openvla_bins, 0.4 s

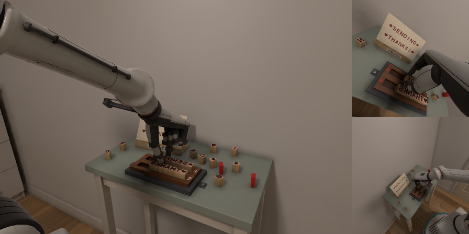R -35 127 741, 5 94 34, 53 -32 79, 6, tips 22 47 176, 23 86 178, 9 64 89, -15 61 80, -31 60 73. Base. Camera 1238, -3 -94 -33

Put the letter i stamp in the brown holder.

129 126 128 128 128 128 20 128 122 129 127 135 129 128 128 128 128 128 128 128 128 128 128 128 128
